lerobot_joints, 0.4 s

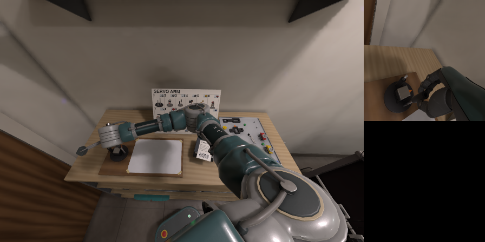R joints 66 17 -86 96 28 -76 75, 558 102 151, 5 3 -100, 99 15 5, 10, tips 15 33 124, 24 58 125, 6 59 125, -10 43 56, -22 42 51. Torso joints 786. Base. Head -29 50. Camera 122 -39 703, 56 -31 -77, -49 -87 0
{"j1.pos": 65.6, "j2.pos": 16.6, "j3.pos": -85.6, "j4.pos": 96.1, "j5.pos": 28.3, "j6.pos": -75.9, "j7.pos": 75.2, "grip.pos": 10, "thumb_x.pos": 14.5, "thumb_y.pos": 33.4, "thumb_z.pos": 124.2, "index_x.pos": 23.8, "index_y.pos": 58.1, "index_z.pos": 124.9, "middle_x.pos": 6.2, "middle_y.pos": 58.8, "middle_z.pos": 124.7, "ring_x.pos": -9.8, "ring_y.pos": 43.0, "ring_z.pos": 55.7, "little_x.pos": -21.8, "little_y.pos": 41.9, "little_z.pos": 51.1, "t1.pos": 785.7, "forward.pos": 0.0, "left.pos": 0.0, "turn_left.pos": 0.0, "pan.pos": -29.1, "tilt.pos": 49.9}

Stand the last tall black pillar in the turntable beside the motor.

{"j1.pos": 65.2, "j2.pos": 16.6, "j3.pos": -85.8, "j4.pos": 95.6, "j5.pos": 27.8, "j6.pos": -75.3, "j7.pos": 75.3, "grip.pos": 0, "thumb_x.pos": 17.6, "thumb_y.pos": 41.0, "thumb_z.pos": 122.2, "index_x.pos": 22.7, "index_y.pos": 52.8, "index_z.pos": 123.9, "middle_x.pos": 6.2, "middle_y.pos": 57.6, "middle_z.pos": 124.2, "ring_x.pos": -9.9, "ring_y.pos": 43.2, "ring_z.pos": 55.4, "little_x.pos": -21.0, "little_y.pos": 41.1, "little_z.pos": 51.7, "t1.pos": 785.7, "forward.pos": 0.0, "left.pos": 0.0, "turn_left.pos": 0.0, "pan.pos": -29.0, "tilt.pos": 50.0}
